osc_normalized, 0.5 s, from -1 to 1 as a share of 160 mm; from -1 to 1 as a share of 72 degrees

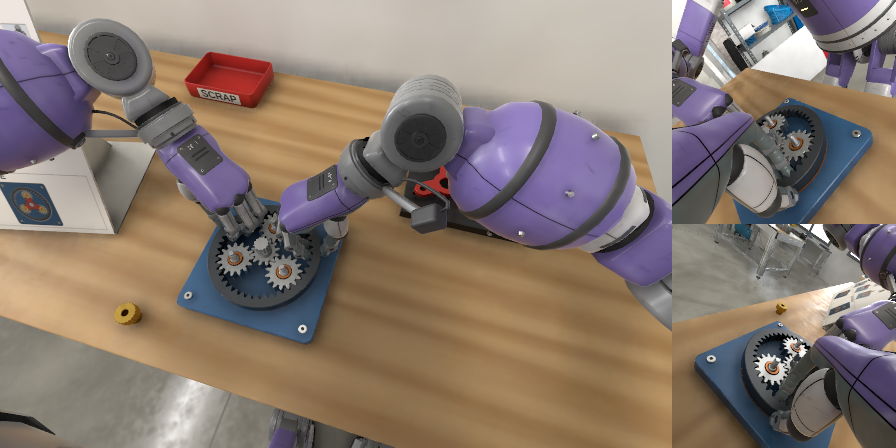R 330 94 36, -8 0 -100, -31 95 2, 10, tips 14 34 124, 19 58 125, 3 60 125, -13 66 121. L 332 224 37, -8 0 -100, 33 94 -3, 10, tips 15 -34 124, 21 -58 125, 4 -60 125, -12 -66 121. Base. Head 15 60. Camera 162 18 420, 49 13 -86, 26 -96 0

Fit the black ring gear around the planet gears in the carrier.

[-0.003, -0.002, -0.020, 0.003, -0.003, 0.010, 1.00, -0.014, -0.076, 0.038, 0.005, 0.049, 0.020, 0.001, 0.027, 0.012, -0.002, 0.008, 0.004, 0.002, 0.007, -0.021, 0.000, 0.000, 0.000, 1.00, -0.007, 0.081, 0.040, 0.004, -0.048, 0.023, -0.003, -0.028, 0.013, 0.000, 0.000, 0.000, 0.000, 0.000, 0.000, 0.000, 0.000]
